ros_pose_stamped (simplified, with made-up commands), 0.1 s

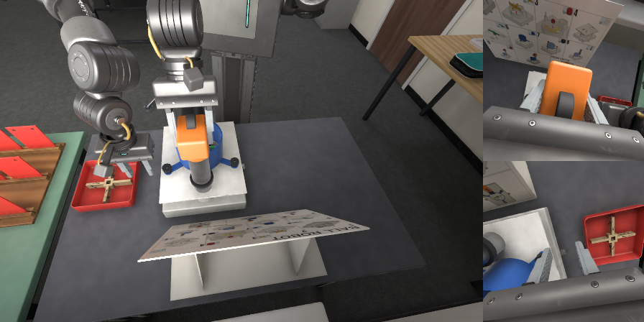R 632 -122 163, 0 0 -100, 31 -95 0, 42. L 617 38 314, 39 13 -91, 30 -95 0, 58. Base. Camera 906 170 667, -58 -5 -81, -16 99 5
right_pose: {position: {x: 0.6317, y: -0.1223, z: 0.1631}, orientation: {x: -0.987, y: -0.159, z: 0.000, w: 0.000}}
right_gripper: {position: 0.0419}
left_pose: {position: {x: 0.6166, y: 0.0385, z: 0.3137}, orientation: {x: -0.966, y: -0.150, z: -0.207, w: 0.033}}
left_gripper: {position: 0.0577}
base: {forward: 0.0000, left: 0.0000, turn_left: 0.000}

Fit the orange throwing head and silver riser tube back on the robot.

right_pose: {position: {x: 0.6311, y: -0.1223, z: 0.1636}, orientation: {x: -0.987, y: -0.159, z: 0.000, w: 0.000}}
left_pose: {position: {x: 0.6160, y: 0.0379, z: 0.3084}, orientation: {x: -0.966, y: -0.150, z: -0.207, w: 0.033}}
left_gripper: {position: 0.0478}
base: {forward: -0.0001, left: 0.0000, turn_left: 0.000}
